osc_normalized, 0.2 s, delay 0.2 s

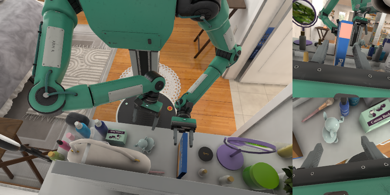R 376 76 141, 53 -16 -83, -29 -96 0, 86. L 442 255 135, 98 0 20, 0 -100 0, 55. Camera 672 163 831, -53 -12 -84, -15 99 -5

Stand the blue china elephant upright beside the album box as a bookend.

[0.000, 0.000, 0.000, 0.000, 0.000, 0.000, -0.56, -0.063, 0.002, -0.021, 0.000, 0.000, 0.000, 0.01]
